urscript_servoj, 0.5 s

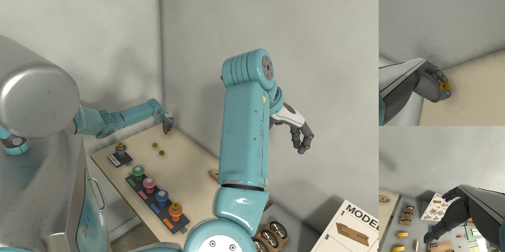R joints 102 6 -55 75 51 -108 53, 553 -29 1295, 0 0 -100, 100 0 0, 96, tips 15 -12 123, 21 106 124, 4 106 125. L joints 19 44 14 52 20 -50 28, 417 703 825, 0 -1 -100, -56 -83 1, 20, tips 15 -28 124, 24 -63 125, 6 -63 125. Torso joints 371. Base. Camera 261 -415 1670, 19 79 -59, 98 -22 3
servoj([1.7805, 0.1006, -0.9606, 1.3042, 0.8960, -1.8901, 0.9283]) # right
rq_move(0) # right
set_thumb([0.015, -0.012, 0.123]) # right
set_index([0.021, 0.106, 0.124]) # right
set_middle([0.004, 0.106, 0.125]) # right
servoj([0.3397, 0.7709, 0.2409, 0.9035, 0.3554, -0.8765, 0.4936]) # left
rq_move(202) # left
set_thumb([0.015, -0.028, 0.124]) # left
set_index([0.024, -0.063, 0.125]) # left
set_middle([0.006, -0.063, 0.125]) # left
set_torso([0.371])
set_base([0.000, 0.000, 0.0000])

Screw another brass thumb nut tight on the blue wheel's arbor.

servoj([-0.0859, 0.7635, 0.3514, 1.5667, 0.4916, -1.0664, 0.4984]) # left
rq_move(241) # left
set_thumb([0.016, -0.040, 0.121]) # left
set_index([0.023, -0.056, 0.123]) # left
set_middle([0.006, -0.058, 0.123]) # left
set_base([0.000, 0.000, -0.0001])
